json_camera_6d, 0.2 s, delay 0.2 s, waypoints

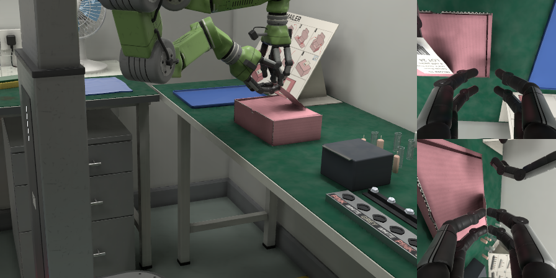R 183 -152 1642, 76 45 47, 54 -84 -7, 0, tips 18 -7 144, 18 6 145, -18 8 145, -18 -5 144. L 197 -193 1778, -2 95 33, -41 -30 86, 29, tips 19 23 147, 18 -23 147, -18 -23 147, -18 22 147. Base. Camera 1281, 2 -95 -32
{"right": {"position": [0.183, -0.152, 1.642], "rotation": [-0.365, -0.306, 0.879, 0.544, -0.836, -0.065], "gripper": 0.000, "thumb": [0.018, -0.007, 0.144], "index": [0.018, 0.006, 0.145], "middle": [-0.018, 0.008, 0.145], "ring": [-0.018, -0.005, 0.144]}, "left": {"position": [0.197, -0.193, 1.778], "rotation": [-0.914, 0.119, -0.388, -0.406, -0.304, 0.862], "gripper": 0.029, "thumb": [0.019, 0.023, 0.147], "index": [0.018, -0.023, 0.147], "middle": [-0.018, -0.023, 0.147], "ring": [-0.018, 0.022, 0.147]}, "base": [0.000, 0.000, 0.000]}

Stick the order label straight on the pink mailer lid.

{"right": {"position": [0.174, -0.139, 1.642], "rotation": [-0.385, -0.304, 0.871, 0.538, -0.841, -0.056], "gripper": 0.000, "thumb": [0.018, -0.003, 0.142], "index": [0.018, 0.003, 0.144], "middle": [-0.019, 0.001, 0.143], "ring": [-0.019, 0.002, 0.141]}, "left": {"position": [0.197, -0.193, 1.778], "rotation": [-0.914, 0.120, -0.388, -0.406, -0.304, 0.862], "gripper": 0.030, "thumb": [0.019, 0.022, 0.147], "index": [0.018, -0.023, 0.147], "middle": [-0.018, -0.023, 0.147], "ring": [-0.018, 0.023, 0.147]}, "base": [0.000, 0.000, 0.000]}
